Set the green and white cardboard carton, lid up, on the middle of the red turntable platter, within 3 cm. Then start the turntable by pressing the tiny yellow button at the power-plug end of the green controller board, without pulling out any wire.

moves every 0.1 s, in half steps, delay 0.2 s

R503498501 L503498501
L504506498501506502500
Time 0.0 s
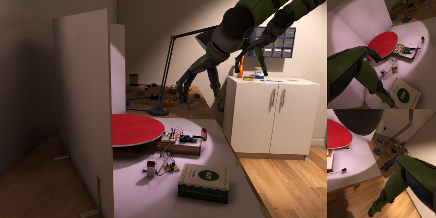C515 R599537554500600500431500572118t515472641i523610644m506610644e701433541 L529549445500600500569500428118t515527641i523390644m506390644e619435425

L506520493503516501500
L507540486505528502500
R504498498 L507554483508536503500
L508564480510542502500
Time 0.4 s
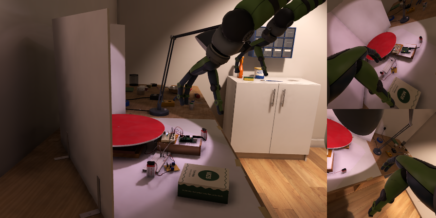C515 R599537554500600500431500572118t515472641i523610644m506610644e701433541 L530552444500600501563501422118t515527641i523390644m506390644e616436424

L510566480510544502500
L509566478510544502500
L510564480511544504500
L510566480510544502500
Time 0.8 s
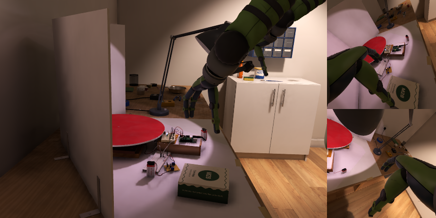C515 R599537553500600500431500572118t515472641i523610644m506610644e701433541 L531564441499600508540507409118t515527641i523390644m506390644e604443422

L510566480510544502500
L508566480508544503500
L508566480508544503500
L508564480508544503500
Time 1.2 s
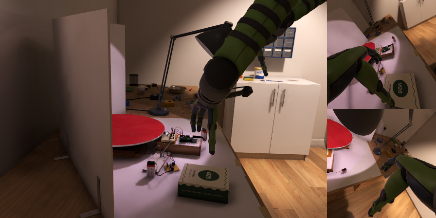C515 R599537553500600500431500572118t515472641i523610644m506610644e701433541 L532577437501599514513514402118t515527641i523390644m506390644e591454418

L508564480510544502500
L506556484508538503500
L507546486505530502500
L505528491504520503500
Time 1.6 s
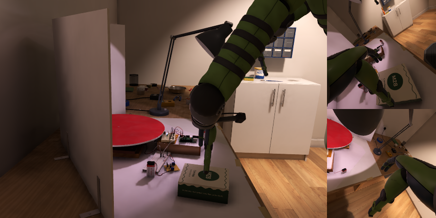C515 R599537553500600500431500572118t515472641i523610644m506610644e701433541 L533589434504598519486519403118t515527641i523390644m506390644e581466414

hold
hold
hold
hold
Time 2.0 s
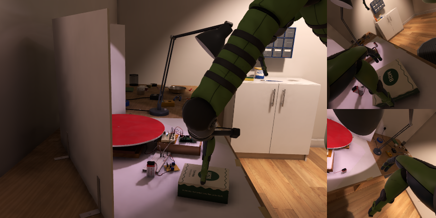C515 R599537553500600500431500572118t515472641i523610644m506610644e701433541 L534592433504598520477521405118t515527641i523390644m506390644e578470414

hold
L504496500
L504494500
hold
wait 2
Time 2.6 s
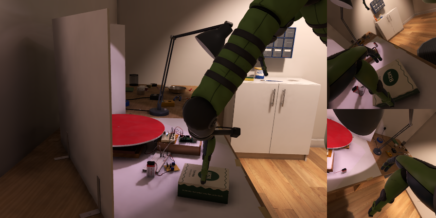C515 R599537553500600500431500572118t515472641i523610644m506610644e701433541 L534592433504598520477521405118t515527641i523390644m506390644e579469414

hold
Lt500504498i500495497m500498499
Lt500512494i500487492m500491495
Lt500518488i500485489m500486490
Lt500518487i500485489m500484488
Lt500512490i500487490
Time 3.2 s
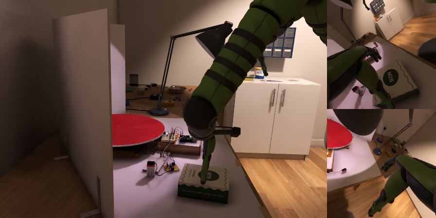C515 R599537553500600500431500572118t515472641i523610644m506610644e701433541 L534592433504598520477521405118t515538635i523379637m506382639e579469414

Lt500506494m500489492
Lt500503495
Lt500502497
L502502499t500497504i500503503m500504504
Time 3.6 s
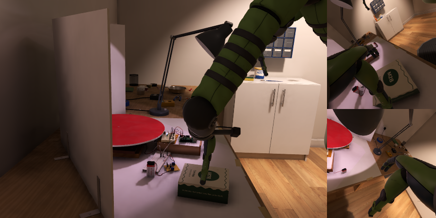C515 R599537553500600500431500572118t515472641i523610644m506610644e701433541 L534592433504598520477521405118t515550625i523366627m506367628e579469414

L503522501t500495506i500505505
L502542504t500496504m500505504
L503560505t500495504i500506504m500505504
L502562504i500506504m500505504
